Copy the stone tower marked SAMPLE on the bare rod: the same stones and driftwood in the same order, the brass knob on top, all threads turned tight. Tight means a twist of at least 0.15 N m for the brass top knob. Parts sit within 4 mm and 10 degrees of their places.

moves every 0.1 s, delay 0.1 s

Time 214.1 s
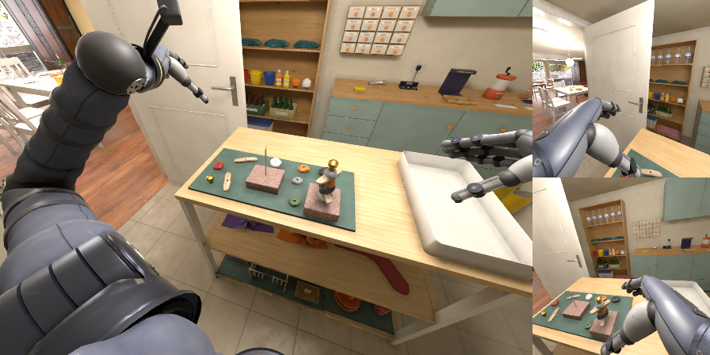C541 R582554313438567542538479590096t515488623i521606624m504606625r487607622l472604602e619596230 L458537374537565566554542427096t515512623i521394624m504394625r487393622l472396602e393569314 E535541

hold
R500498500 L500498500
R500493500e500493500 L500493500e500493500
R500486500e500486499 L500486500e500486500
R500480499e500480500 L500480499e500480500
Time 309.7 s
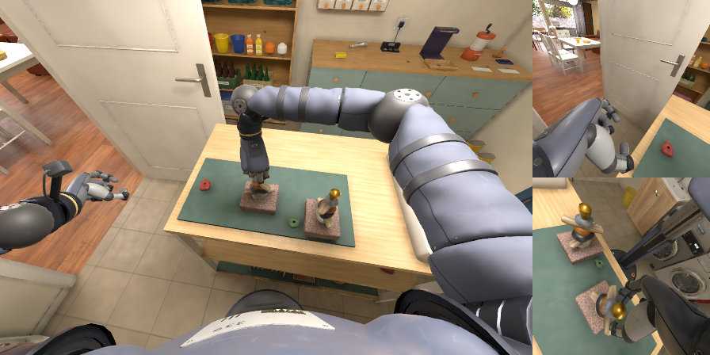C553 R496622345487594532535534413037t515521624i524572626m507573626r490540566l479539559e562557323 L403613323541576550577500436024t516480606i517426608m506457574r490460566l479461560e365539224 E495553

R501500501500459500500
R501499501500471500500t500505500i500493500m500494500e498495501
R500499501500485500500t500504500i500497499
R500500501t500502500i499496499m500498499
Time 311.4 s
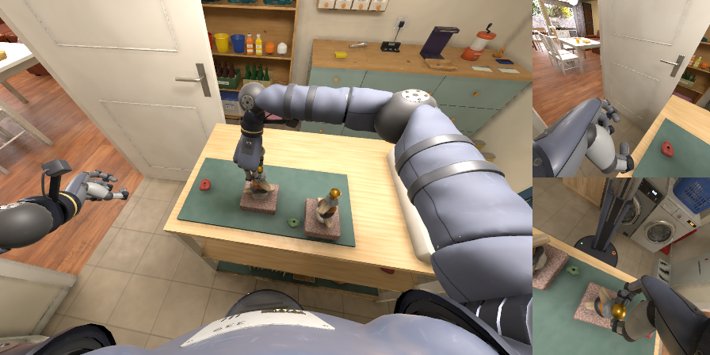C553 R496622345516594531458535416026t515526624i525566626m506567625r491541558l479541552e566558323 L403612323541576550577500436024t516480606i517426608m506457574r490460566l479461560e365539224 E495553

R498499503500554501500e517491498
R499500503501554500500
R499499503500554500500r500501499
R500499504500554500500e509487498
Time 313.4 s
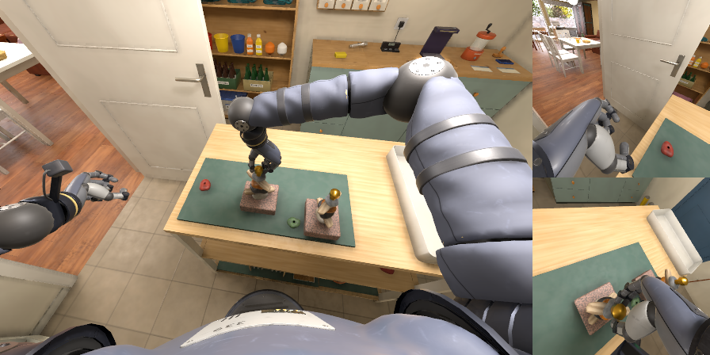C553 R496622346468594490590534528028t514525624i524567626m506568625r490542556l478542551e562545322 L403613323541576550577500436024t516480606i517426608m506457574r490460566l479461560e365539224 E495553

R499500502499461500500t501496500m500503500
R499500502500450500500t500498500e514494498
R498500501500447500500t500499500i500503500m500502500r500498503l500499503
R498500501500446500500r500498506
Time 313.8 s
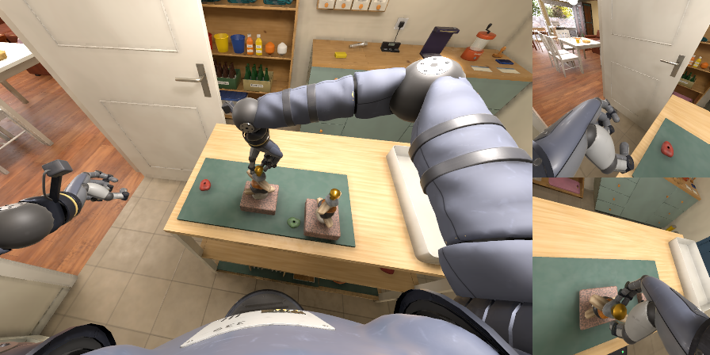C553 R496622346477594475564534569035t514521624i524571626m506571625r490542556l478542551e566544322 L403613323541576550577500436024t516480606i517426608m506457574r490460566l479461560e365539224 E495553

R497500500500446500500r500500505l501497504e516502498
R498500500500446500500r500500503l501499504e513501498
R498500500500446500500r500500502l500500503
R497500499500446501500r500500502l500500503e510507499
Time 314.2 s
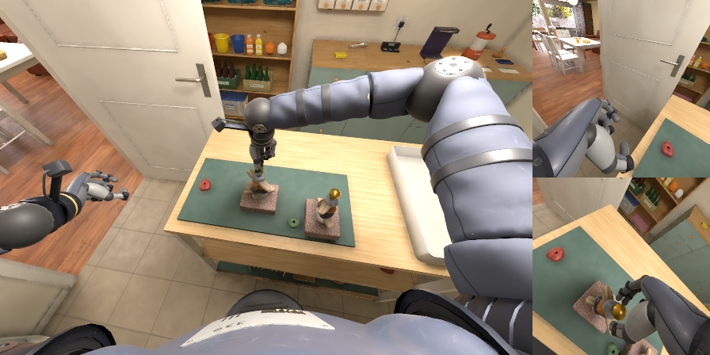C553 R496622346504594466492535594037t514521624i524573626m506572625r490541562l479539556e572544321 L403613323541576550577500436024t516480606i517426608m506457574r490460566l479461560e365539224 E495553

R498500498500446501500r500500502
R498500497500446500500r500500502l500500502
R499500498500446500500r500500502e500511501
R500500498500446500500l500500501
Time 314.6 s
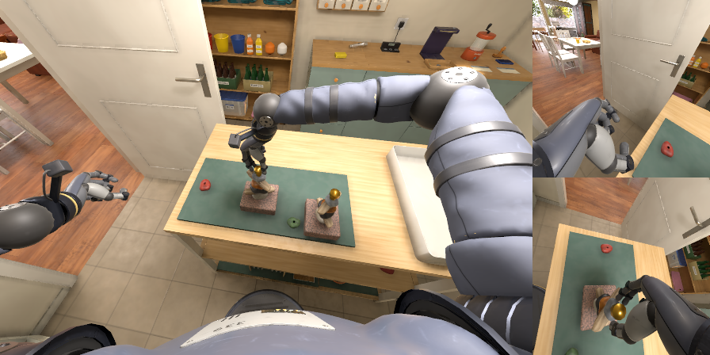C553 R495622346528594479426535557037t514521624i524573626m506573625r490541564l479539559e575548321 L403613323541576550577500436024t516480606i517426608m506457574r490460566l479461560e365539224 E495553

R500500497500446501500
R500500496500446500500e491514502
R501500497500446500500e487509503
R501500497500446500500
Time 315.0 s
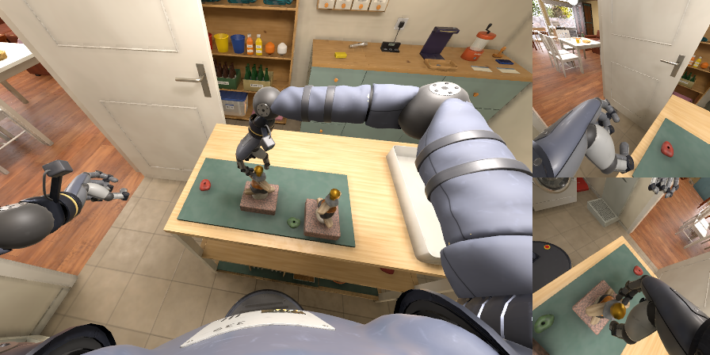C553 R496622345534594506408535484037t514521624i524573626m506573625r490541566l478539560e573554321 L403613323541576550577500436024t516480606i517426608m506457574r490460566l479461560e365539224 E495553

R502500498500446500500
R502500498500445500500e484504502
R503500498500445500500
R503500499500446500500e486499501
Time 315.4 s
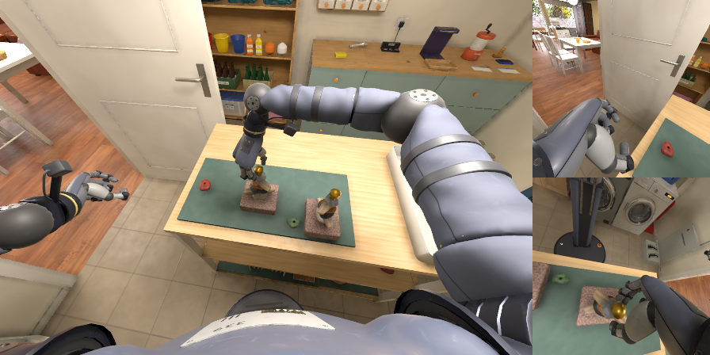C553 R496622345518594529450534420037t514521624i524573626m506573625r490541566l478539560e567557322 L403613323541576550577500436024t516480606i517426608m506457574r490460566l479461560e365539224 E495553

R503500500500446500500
R503500501500446499500
R503501501500446499500e490494501
R503500501500449500500t501504500i500493499m500495500
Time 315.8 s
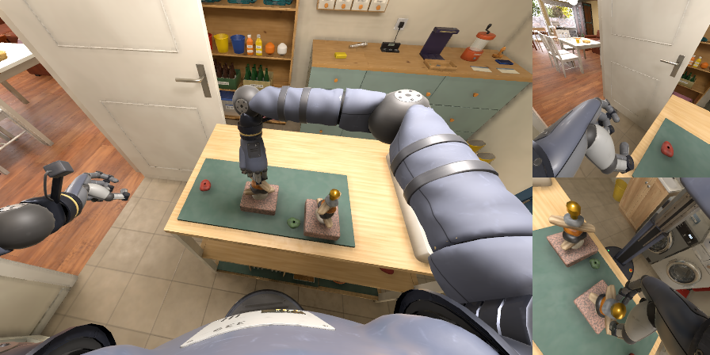C553 R496623345491594533525534410037t514521624i524573626m506573625r490541566l478539560e562558323 L403613323541576550577500436024t516480606i517426608m506457574r490460566l479461560e365540224 E495553

R502499501500459500500
R501500501500471500500t500504500i500493500m500495500
R500500501500485500500t500503500i499500500
Rt500503500m500500499
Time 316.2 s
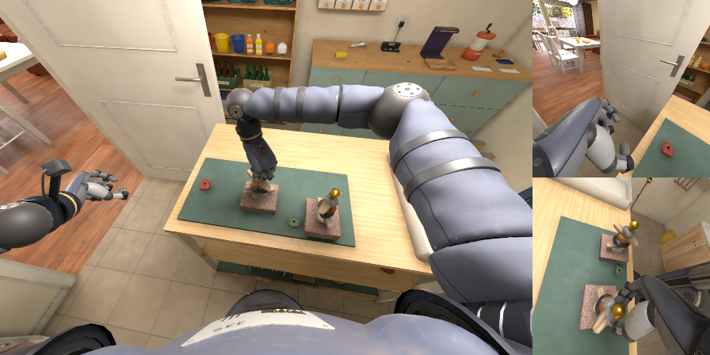C553 R496622345473594521574534442029t515525624i524568625m506568626r490541566l478539560e561555323 L403612323541576550577500436024t516480606i517426608m506457574r490460566l479461560e365539224 E495553

Ri499497499m500498499
R500500500t500506499i500494499m500495499r500500498l501500498
R501500500500503500500t500504499m500495499r500500497
R500500500500513500500t500504499l501500497
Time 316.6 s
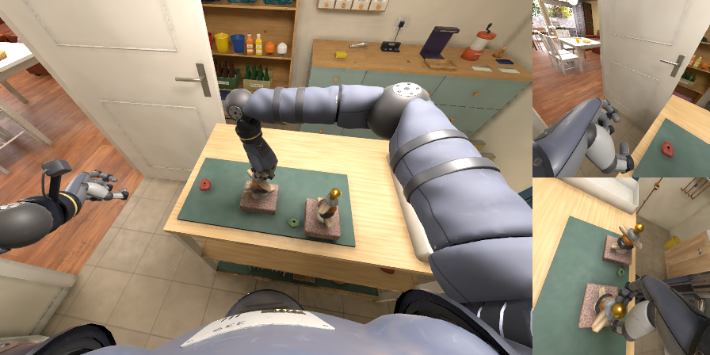C553 R496622345472594520576534445027t515526624i524568625m506568625r490541565l478539559e561555323 L403613323541576550577500436024t516480606i517426608m506457574r490460566l479461560e365539224 E495553

R499500499500525500500r500500497e500500500
R498500499500539500500t502506499r500500497l500500498
R497500499500549500500l500500498
R497500499500553500500t502507499m500496499r500500497l500501498e506504500
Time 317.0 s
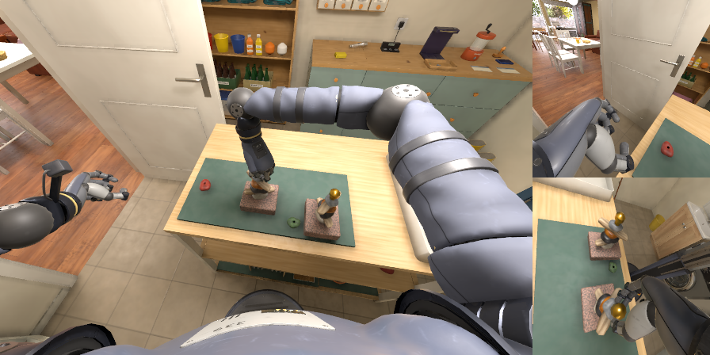C553 R496622345482594529551534421027t514526624i524567626m506568625r490541561l479539556e560556323 L403613323541576550577500436024t516480606i517426608m506457574r490460566l479461560e365539224 E495553

R497500500500554500500t502508498i499495498m500495498l501501498
R497500501500554500500t501508498r500501497l501501498
R497500501500554501500i499495499l500501498e515498499
R498499501501554500500
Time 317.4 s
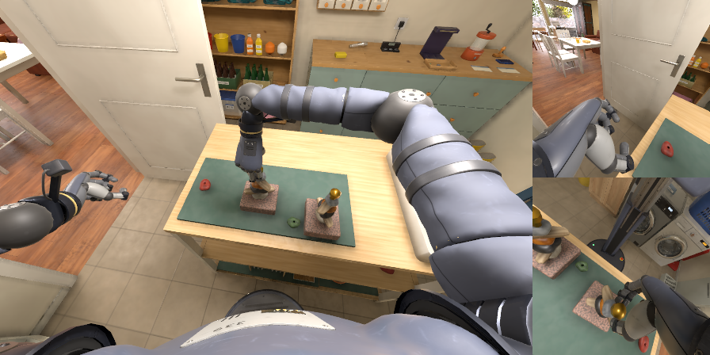C553 R496622345509594533477534409026t515526624i524567625m506567625r490541559l479540554e564558323 L403613323541576550577500436024t516480606i517426608m506457574r490460566l479461560e365539224 E495553

R498499502500554500500m500496499r499501498l500501498
R498500503500554501500e516493498
R499500503501554501500
R499500503500554500500
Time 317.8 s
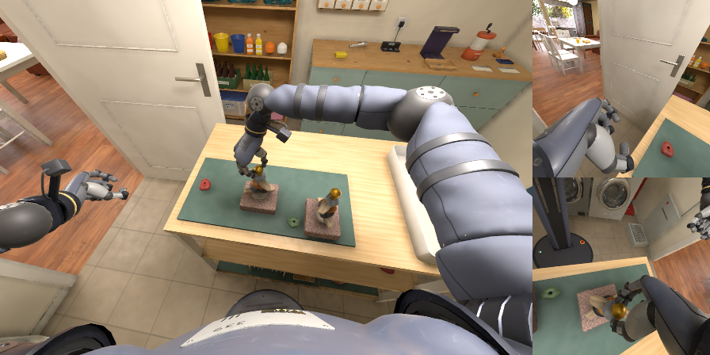C553 R496622346531594516417534456026t515526624i524567625m506567625r490542556l479541551e571555322 L403612323541576550577500436024t516480606i517426608m506457574r490460566l479461560e365539224 E495553

R500499503500554500500
R500500503500554500500e506483498
R501500503500555500500
R502499502500555500500
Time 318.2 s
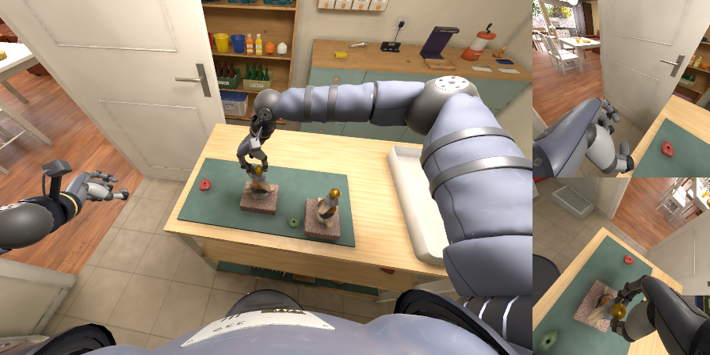C553 R496622346533594488412535532026t515526624i524567625m506567625r490542556l479542551e575550321 L403613323541576550577500436024t516480606i517426608m506457574r490460566l479461560e365539224 E495553

R502499502500554500500
R502500502500554500500e493488500
R502500501500554500500
R502499500500554500500
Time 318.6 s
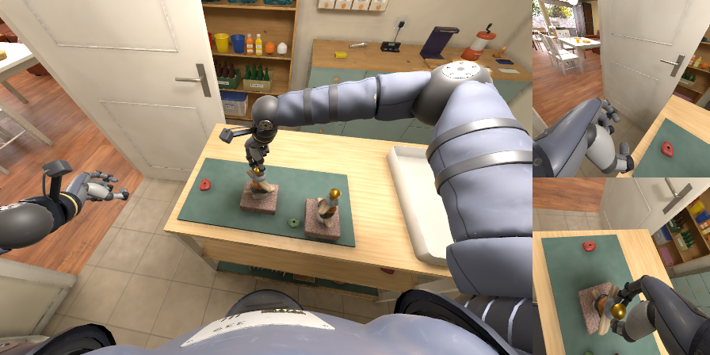C553 R496622346513594468464535587026t515525624i524566625m506567625r490542556l479542551e574545321 L403613323541576550577500436024t516480606i517426608m506457574r490460566l479461560e365539224 E495553

R503500500500555499500e485496502
R502500499500555499500
R502499499500554500500e483499502
R502500498499554500500
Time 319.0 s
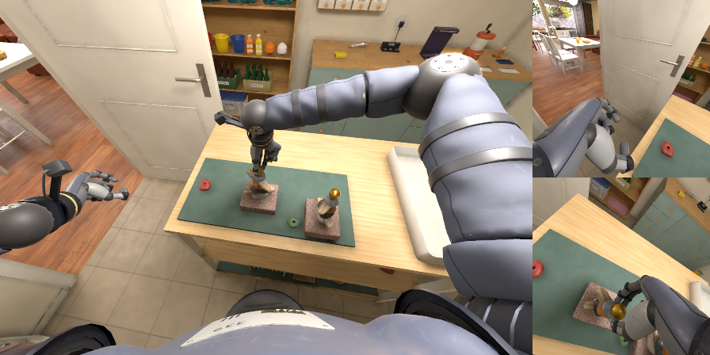C553 R496622346485594469540534585026t514525624i524566625m506567625r490542556l479542551e568543321 L403613323541576550577500436024t516480606i517426608m506457574r490460566l479461560e365539224 E495553

R501500498499552500500t502506499i499497499m500497499r500501500
R501500498499542500500t501502500i500499500m500499500r500501500e489502501
R500500499499527500500t500499500i500501500m500501500r500499500
R499499500499503499500t500498500i500503500m500502500r500499500
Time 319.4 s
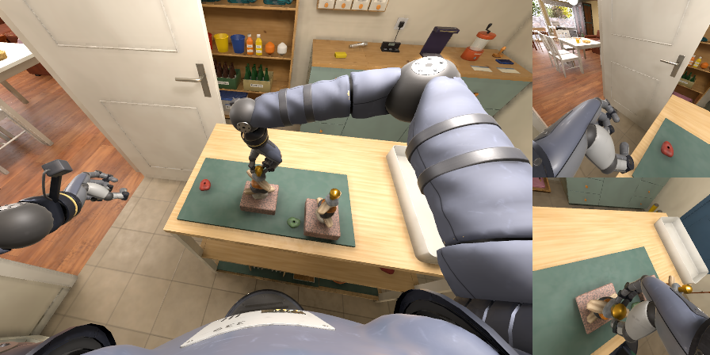C553 R496622346468594488587535535027t514525624i524566625m506567625r490542556l479542551e563544322 L403613323541576550577500436024t516480606i517426608m506457574r490460566l479461560e365539224 E495553

R499500501500479499500t500497500i500504500m500503500
R499500501500461500500t500496500i500504500m500503500
R499500501499451500500t500498500m500503500e515495498
R498500502500447500500t501499500i500503500r500500503l500498502
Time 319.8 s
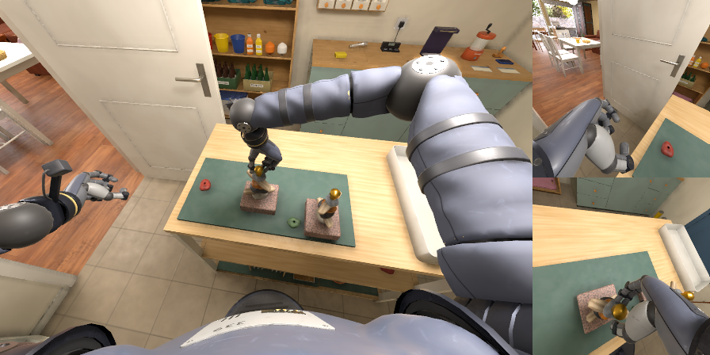C553 R496622346472594480577534555033t513522624i524570626m506570625r490541556l479542551e564544322 L403613323541576550577500436024t516480606i517426608m506457574r490460566l479461560e365539224 E495553

R498500501500446500500r500499504l500498505
R497500500500446500500r500501505l500499504e515500498
R497500500500446500500r500499506l500499503
R497500499500446500500t501500500l500500502
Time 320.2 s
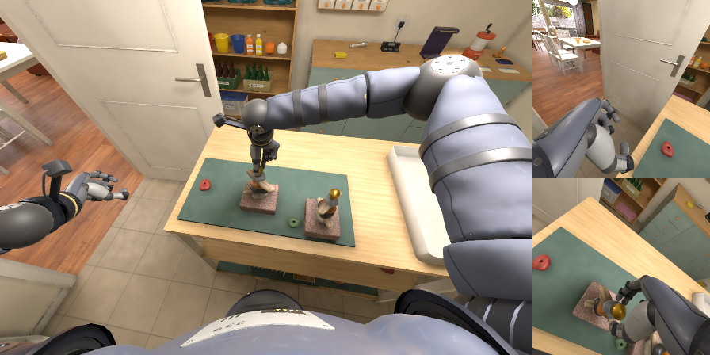C553 R496622346496594466512534593037t514521624i524573626m506573626r490541560l478540555e570543321 L403613323541576550577500436024t516480606i517426608m506457574r490460566l479461560e365539224 E495553

R498500498500446501500e510507499
R498500499500446501500r500500502l501500502
R498499498500446500500r500500502
R499500498500446500500l500500502
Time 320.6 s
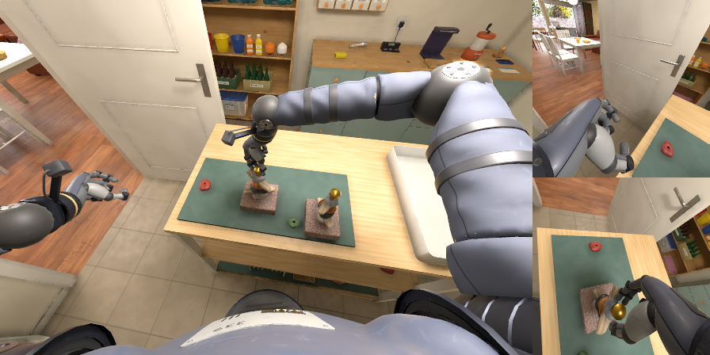C553 R495622346522594474439534571037t515521624i524573626m506573626r490540564l478539557e575546321 L403613323541576550577500436024t516480606i517426608m506457574r490460566l479461560e365539224 E495553

R499500498500446500500l500500502e498511501
R500500497500446500500
R500500496500446500500
R501500497500446500500e490511502
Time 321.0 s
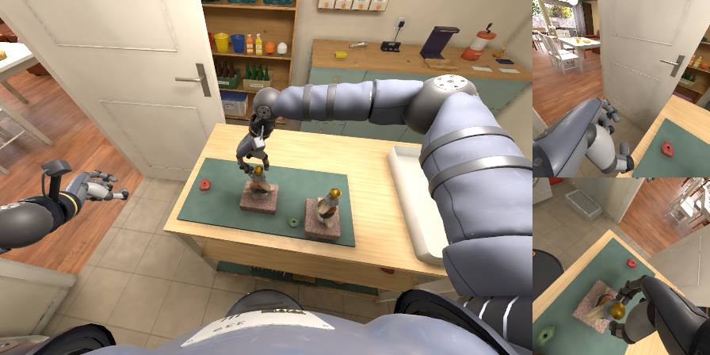C553 R496622346535594499406535503037t515521624i524573626m506573626r490540566l478539559e574552321 L403613323541576550577500436024t516480606i517426608m506457574r490460566l479461560e365539224 E495553

R502500497500445500500
R502500498500445500500
R502501498500446500500e484505502
R503500499500446500500
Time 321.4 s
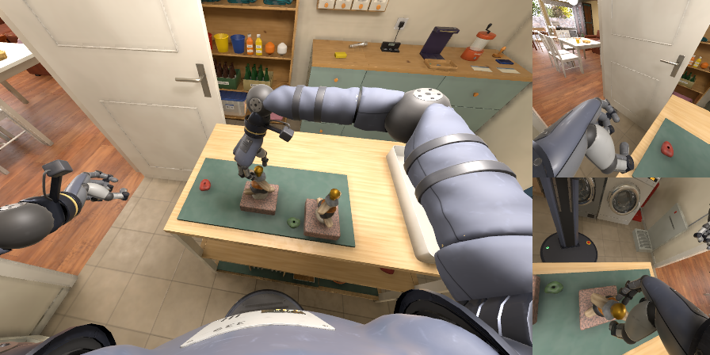C553 R496622345524594525435534432037t515521624i524573626m506573626r490540566l478539559e569557322 L403613323541576550577500436024t516480606i517426608m506457574r490460566l479461560e365539224 E495553

R503500499500446500500e484499502
R503500499500446500500
R503499500500446499500e490496500
R503500501500446499500
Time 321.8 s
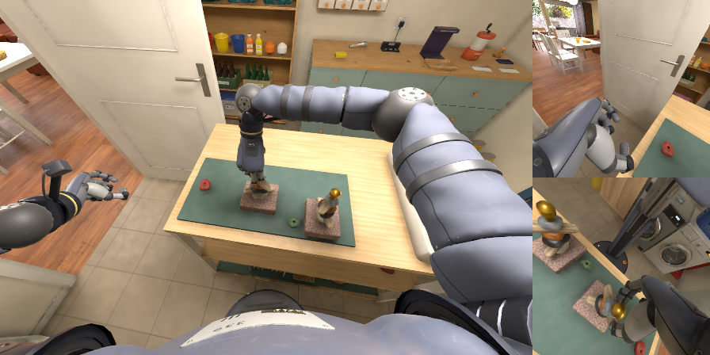C553 R496622345497594534506534406037t515521624i524573626m506573626r490540566l478539559e563557323 L403613323541576550577500436024t516480606i517426608m506457574r490460566l479461560e365539224 E495553

R503500502500449500500t500504500i500494500m500494500e494493501
R501500501500459500500
R501500501500471500500t500504500i500494500
R501500501500485500500t500504500i500494499m500500499
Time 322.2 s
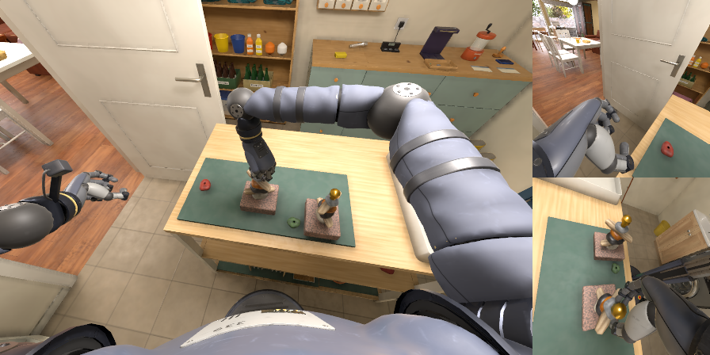C553 R496622345475594523568534435031t515524624i524569626m506569626r490540566l478539559e560555323 L403613323541576550577500436024t516480606i517426608m506457574r490460566l479461560e365539224 E495553

Ri499499499
Rt500502499i499498499m500497499
Rt501506499i499496499m500493499r500500498l500500498
R500500499500503500500t501505499m500494499r500500497l501500497
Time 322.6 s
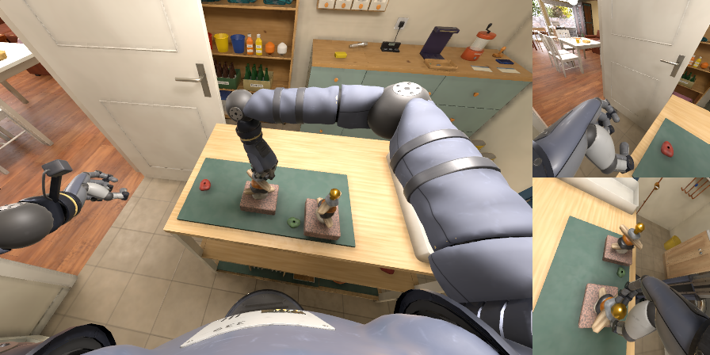C553 R496622345472594520576534445028t515526624i524568625m506569625r490540566l478539559e560555323 L403613323541576550577500436024t516480606i517426608m506457574r490460566l479461560e365539224 E495553

R499500499500513500500
R498499499500525500500t501506499r500500497l501501497
R497500499500539500500r500500497e501501500
R497500499500549500500i499496499m500495498l500500498
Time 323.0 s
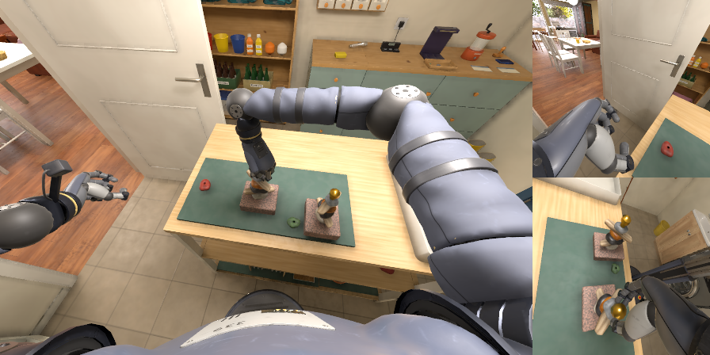C553 R496622345479594527558534426026t515526624i524567625m506567625r490540562l479540556e560556323 L403613323541576550577500436024t516480606i517426608m506457574r490460566l479461560e365539224 E495553

R497499499500553500500t500507498i499495499m500494498r500500497l500500498
R497500500500554500500t500508498l500500498e511504499
R497500501500554500500r500501497l500501498
R497500501500554501500l500501498e515498499
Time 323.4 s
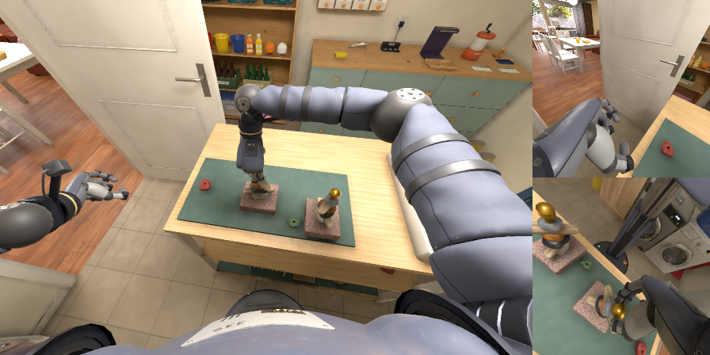C553 R496622345506594534486534407026t515527624i524567625m507568625r490540559l479540553e563557323 L403613323541576550577500436024t516480606i517426608m506457574r490460566l479461560e365539224 E495553

R497500502501554501500m499494498r500501498
R497499502500554500500
R498499503500554500500e516492498
R498500503500554500500r499501499l500501499
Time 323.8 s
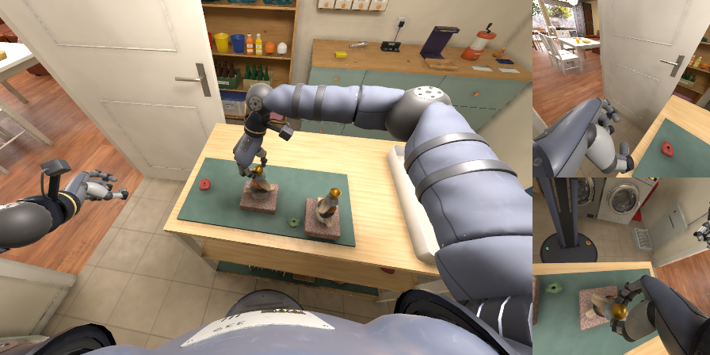C553 R496622345529594519422534448026t515526624i524567625m506567625r490541557l478541552e569556322 L403612323541576550577500436024t516480606i517426608m506457574r490460566l479461560e365539224 E495553

R499500504501554500500
R500499504501554500500e509486498
R501499504500554501500r500502499e507484498
R501500503500554501500e504484498
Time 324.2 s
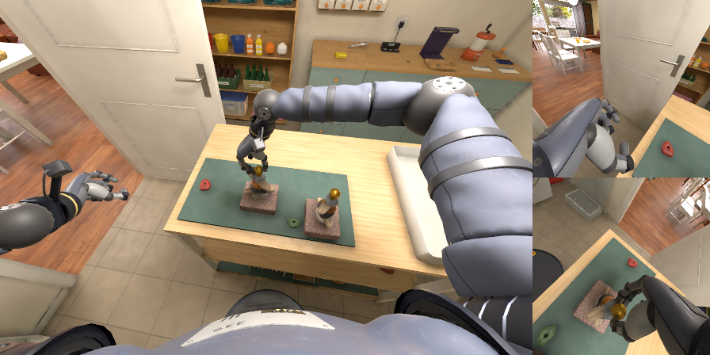C553 R496623346534594492409535523026t516526624i524566625m506567625r490542556l478542551e574552321 L403613323541576550577500436024t516480606i517426608m506457574r490460566l479461560e365539224 E495553

R502500503500555500500
R502499503500555500500
R502499502500554500500e493488500
R503500501500554500500
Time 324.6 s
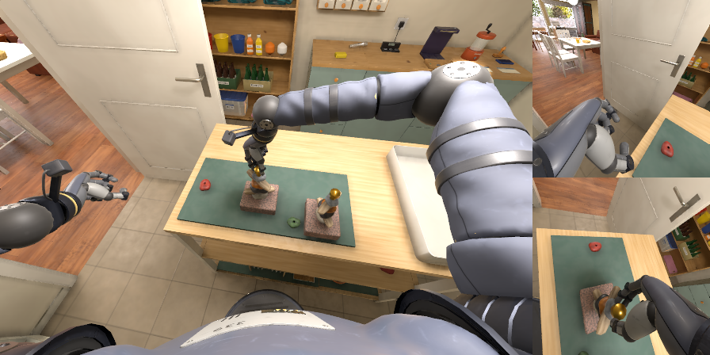C553 R496622346516594470455534583026t515526624i524566625m506567625r490543556l478542551e575546321 L403613323541576550577500436024t516480606i517426608m506457574r490460566l479461560e365539224 E495553

R503500501500554499500
R503499500500555499500e484496502
R503500499500555500500
R503500499500554500500e484500502
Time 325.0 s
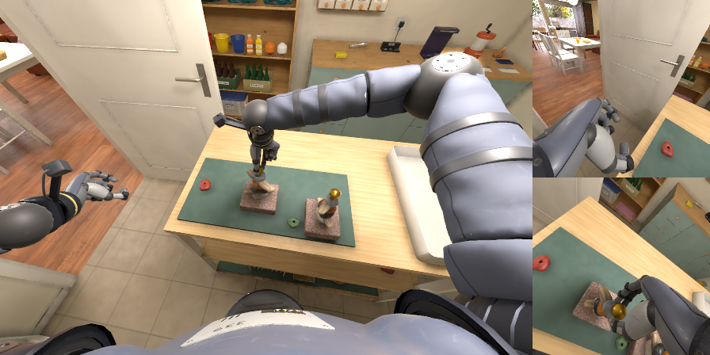C553 R496622346488594468532534589026t515526624i524566625m506567625r490543556l478542551e570543321 L403613323541576550577500436024t516480606i517426608m506457574r490460566l479461560e365539224 E495553

R502499498499554500500
R502499497500551500500t501506498i500498499m500497499e485504502
R501500498500541500500t500502500i500499500m500499500
R500500498500527500500t500499500i500501500m500501500
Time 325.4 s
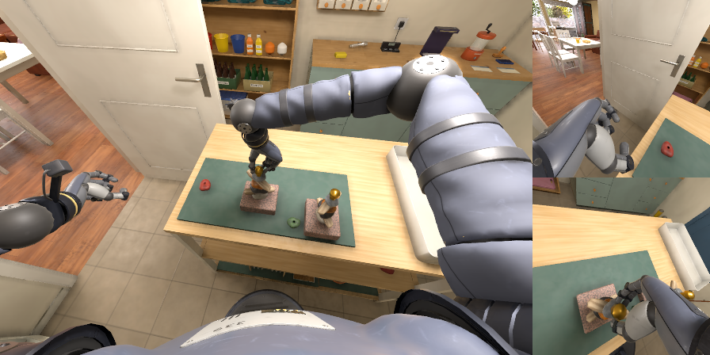C553 R496623346469594486585534541026t514526624i524566625m506567625r490543556l478542551e563544322 L403613323541576550577500436024t516480606i517426608m506457574r490460566l479461560e365539223 E495553

R500499499499503500500t500497500i500502500m500502500
R499500501499479500500t501496500i500503500m500503500e504495499
R499500502500462500500i500503500m500503500
R499500502500452500500
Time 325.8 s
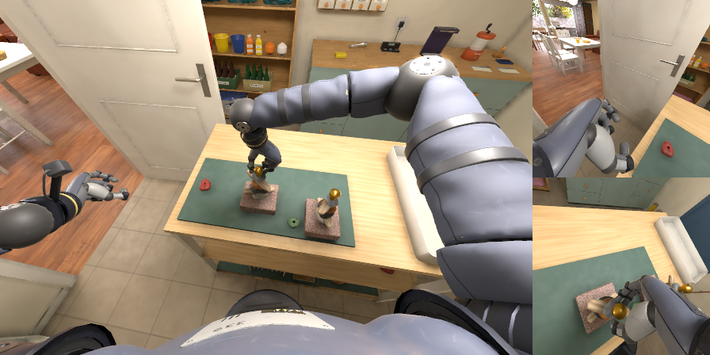C553 R496623346470594483582534547032t514522624i524569625m506570625r490543556l478542551e563544322 L403613323541576550577500436024t516480606i517426608m506457574r490460566l479461560e365539224 E495553

R498500502500447500500i500503500m500502500r500498502l500499502e514496498
R498500501500447500500r500499504l500499503
R498499500500447500500r500498507l501498506
R498500500500447500500l500499504e515502498
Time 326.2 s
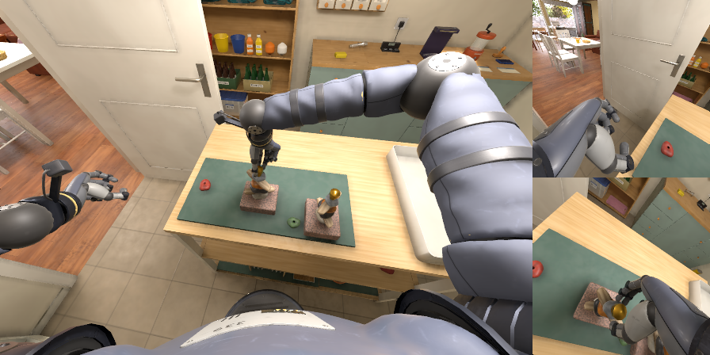C553 R496622346492594466523535591036t515521624i524572625m506572626r490542559l478541553e568543321 L403613323541576550577500436024t516480606i517426608m506457574r490460566l479461560e365539224 E495553

R497500500500447501500r500500504
R497500499500447501500r500500502l500500502
R498500498500447500500r500500502e509507499
R498500498501447500500
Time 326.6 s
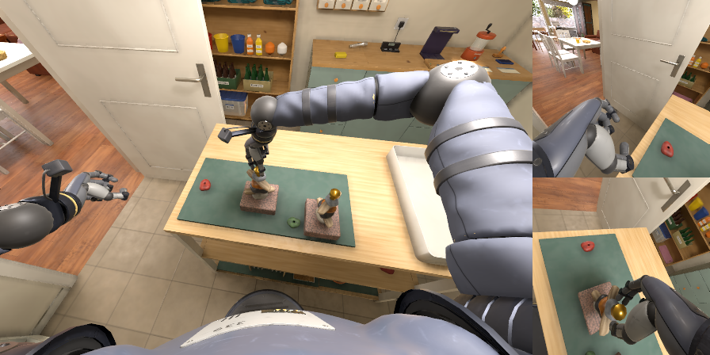C553 R496623346519594470449535579037t515521624i524573625m506572626r490541564l478540557e574546321 L403613323541576550577500436024t516480606i517426608m506457574r490460566l479461560e365539224 E495553

R498500498501447500500r500500502l501500501
R500500497500447500500r500499501e500513501
R500500497500447500500r500499501l500500501
R500500497500447500500l500499501
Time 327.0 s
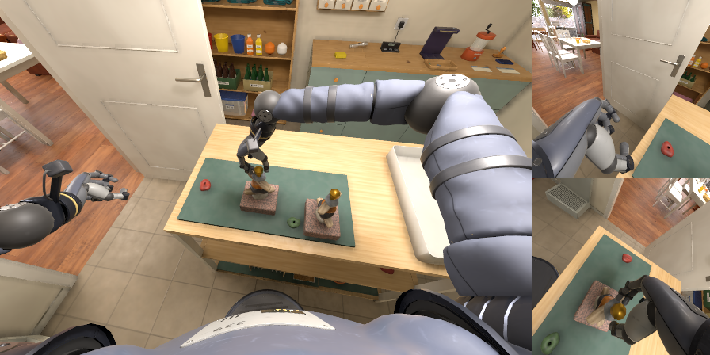C553 R496623346534594494408535518037t515521624i524573625m506572626r490541566l479540558e575550321 L403613323541576550577500436024t516480606i517426608m506457574r490460566l479461560e365539224 E495553

R501500497500447500500e489512503
R501500497499447500500
R502500498500446500500e486507502
R502501498500446500500
